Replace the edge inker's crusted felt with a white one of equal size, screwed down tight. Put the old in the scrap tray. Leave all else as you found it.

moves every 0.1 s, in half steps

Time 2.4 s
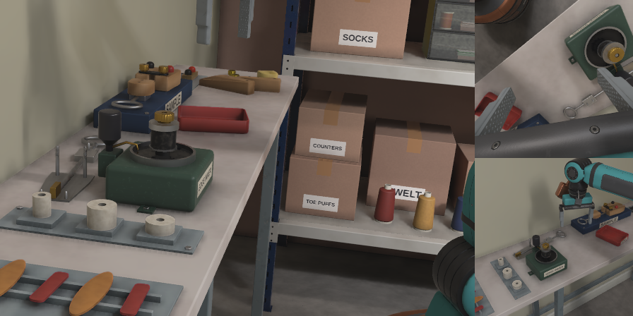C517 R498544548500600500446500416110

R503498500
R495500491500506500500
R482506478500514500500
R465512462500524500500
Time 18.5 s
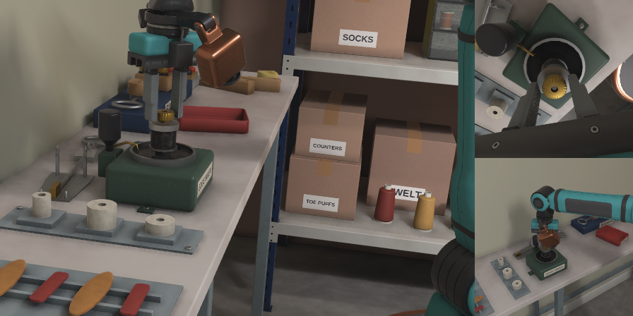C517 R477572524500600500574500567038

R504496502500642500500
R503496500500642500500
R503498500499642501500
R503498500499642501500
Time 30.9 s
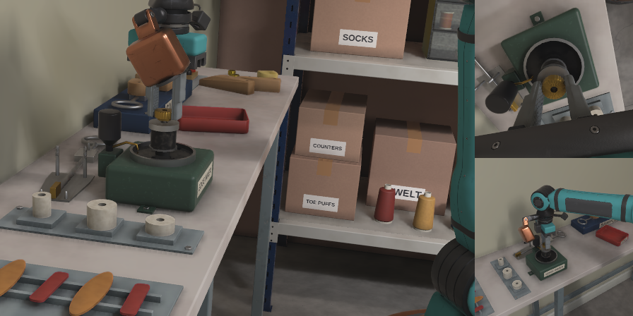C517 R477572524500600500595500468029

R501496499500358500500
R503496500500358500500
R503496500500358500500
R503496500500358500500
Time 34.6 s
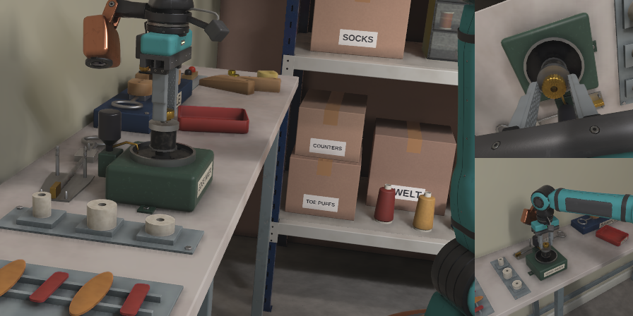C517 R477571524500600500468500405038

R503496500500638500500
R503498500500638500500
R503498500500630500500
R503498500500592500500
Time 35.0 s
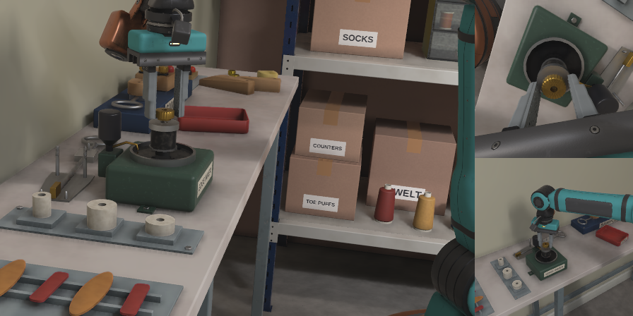C517 R477571524500600500410500456038

R503496500500550500500
hold
R501496501500504500462
hold
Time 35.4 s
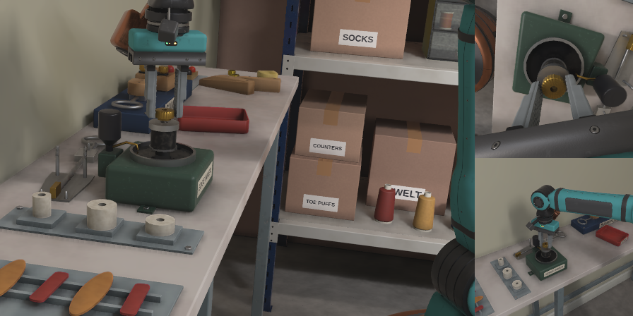C517 R477571524500600500405500469032

R503498500
hold
R503498500500492500500
R503498500500458500500
R503498500500418500500
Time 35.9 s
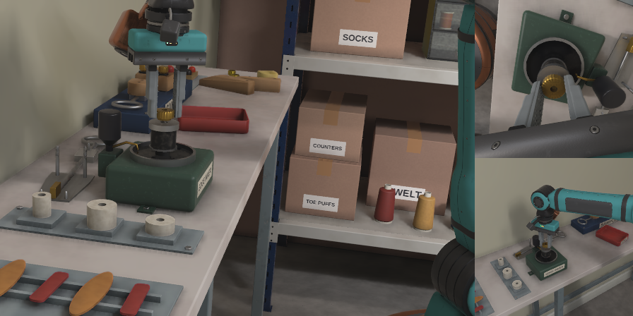C517 R477571524500600500407500462028

R503498500501388501500
R503498500501376501500
R503498500500374500500
R503498500500372500500
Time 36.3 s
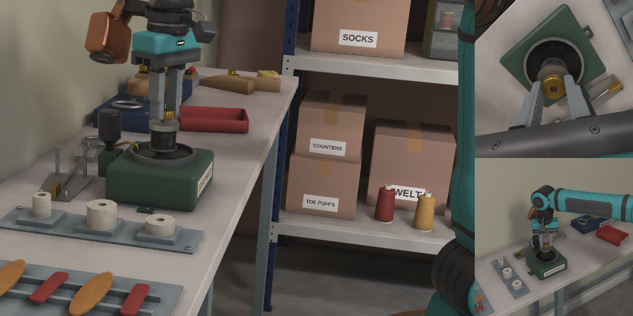C517 R477571524500600500452500412028

R503498500500372500500
R503498500500372500500
R503498500500372500500
R503498500500372500500
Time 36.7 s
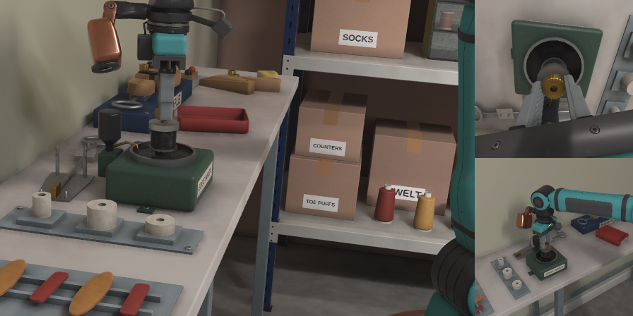C517 R477571524500600500525500403028

R503498500500372500500
R503498500500372500500
R503498500500372500500
R503496500500372500500
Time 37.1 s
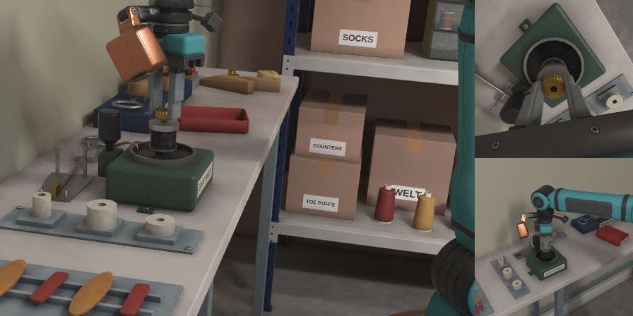C517 R477571524500600500580500439028

R503496500500372500500
R503494500500374500500
R503492500500374500500
R503490500500380500500
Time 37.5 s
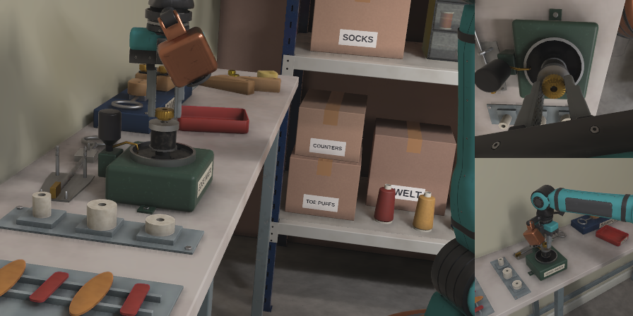C517 R477571524500600500598500519028

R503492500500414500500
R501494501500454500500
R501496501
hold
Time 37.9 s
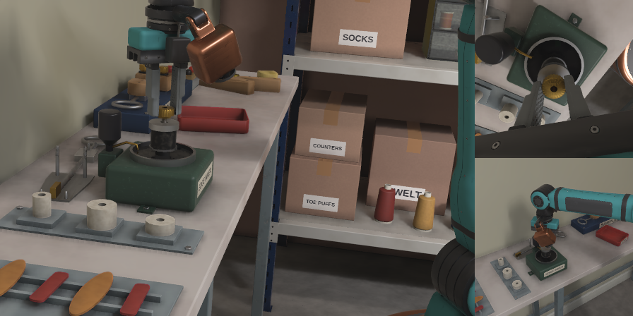C517 R477570524500600500584500554028

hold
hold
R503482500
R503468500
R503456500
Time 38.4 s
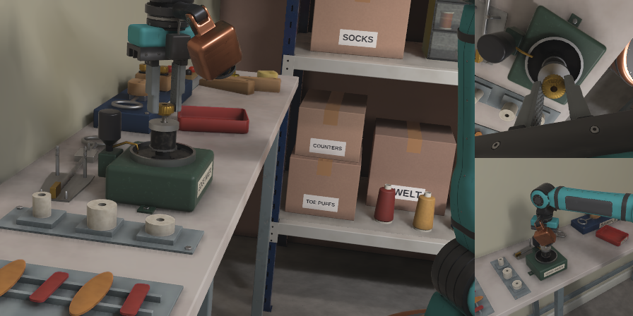C517 R477568524500600500584500554028

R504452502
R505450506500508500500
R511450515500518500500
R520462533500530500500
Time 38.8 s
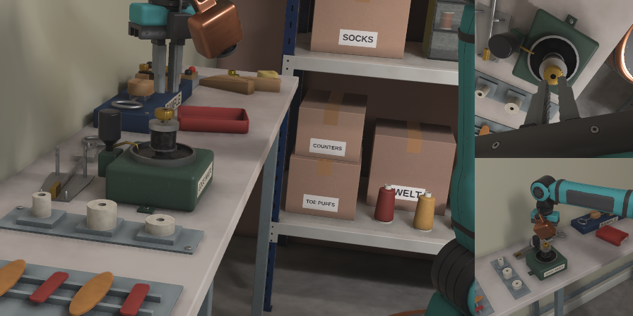C517 R477561524500600500585500552012

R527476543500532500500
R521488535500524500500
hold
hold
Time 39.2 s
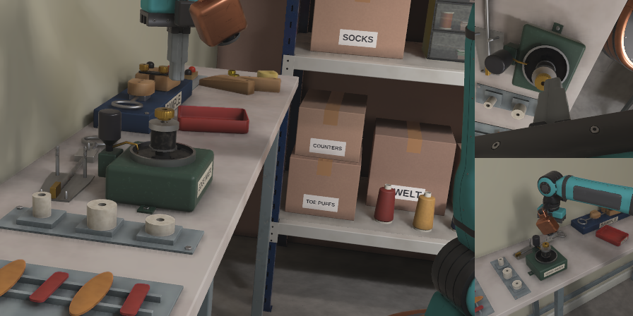C517 R481558530500600500593500538000

hold
hold
R503496500500546500540
R503496500500592500540
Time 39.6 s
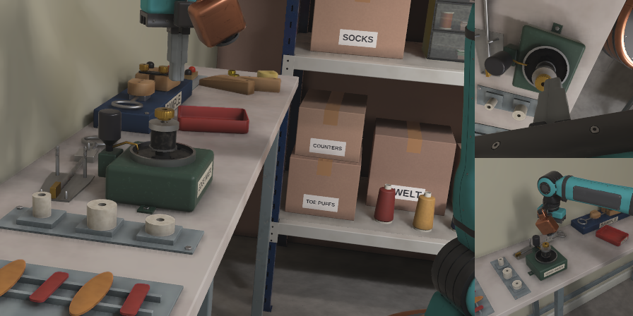C517 R481558530500600500595500532002

R503498500500628500540
R501498499500632500521
R495498486500602500500
R488500473500564500500
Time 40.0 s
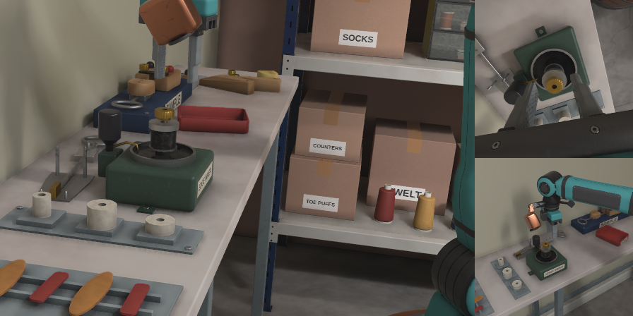C517 R480558529501600500593499462044

R484514465501540501500
R487530468501532501500
R492548480500530503500
R497558491499528501500
